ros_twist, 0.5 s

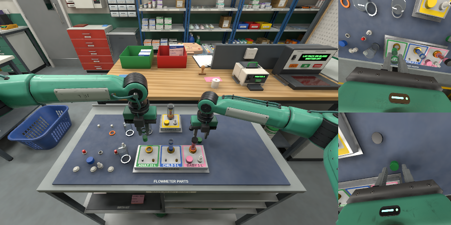R 562 -155 51, -1 0 -100, -1 -100 0, 42. L 494 102 160, 1 1 -100, 0 -100 -1, 19. Base. Head 0 41. Camera 140 -1 578, 75 0 -66, 0 -100 0

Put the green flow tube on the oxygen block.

right_twist: {linear: {x: 0.001, y: -0.001, z: -0.001}, angular: {x: 0.00, y: 0.00, z: 0.00}}
right_gripper: {position: 0.042}
left_twist: {linear: {x: -0.012, y: -0.018, z: -0.059}, angular: {x: -0.01, y: -0.02, z: 0.00}}
left_gripper: {position: 0.014}
cmd_vel: {linear: {x: 0.000, y: 0.000}, angular: {z: 0.000}}
head: {pan: 0.00, tilt: 0.00}
